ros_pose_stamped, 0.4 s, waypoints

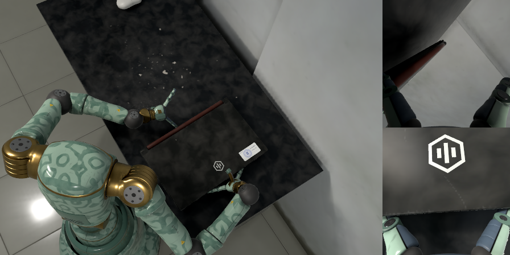R 223 -423 22, 43 43 -80, 74 -67 4, 83, tips 0 -73 79, 0 72 80. L 416 -211 91, 54 -83 -15, 61 27 74, 83, tips 0 73 79, 0 -75 78. Camera -215 -310 1382, 40 3 -91, 23 -97 7
right_pose: {position: {x: 0.2230, y: -0.4232, z: 0.0219}, orientation: {x: -0.863, y: -0.391, z: -0.300, w: 0.111}}
right_gripper: {position: 0.0832}
right_thumb: {thumb_x: 0.0000, thumb_y: -0.0731, thumb_z: 0.0791}
right_index: {index_x: 0.0000, index_y: 0.0725, index_z: 0.0803}
left_pose: {position: {x: 0.4162, y: -0.2113, z: 0.0905}, orientation: {x: 0.604, y: 0.460, z: -0.045, w: 0.649}}
left_gripper: {position: 0.0832}
left_thumb: {thumb_x: 0.0000, thumb_y: 0.0731, thumb_z: 0.0790}
left_index: {index_x: 0.0000, index_y: -0.0746, index_z: 0.0777}

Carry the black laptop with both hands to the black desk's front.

right_pose: {position: {x: 0.2641, y: -0.3625, z: 0.0250}, orientation: {x: -0.864, y: -0.393, z: -0.297, w: 0.101}}
right_thumb: {thumb_x: 0.0000, thumb_y: -0.0734, thumb_z: 0.0796}
right_index: {index_x: 0.0000, index_y: 0.0746, index_z: 0.0772}
left_pose: {position: {x: 0.4532, y: -0.1600, z: 0.0962}, orientation: {x: 0.592, y: 0.469, z: -0.062, w: 0.652}}
left_thumb: {thumb_x: 0.0000, thumb_y: 0.0727, thumb_z: 0.0790}
left_index: {index_x: 0.0000, index_y: -0.0730, index_z: 0.0798}
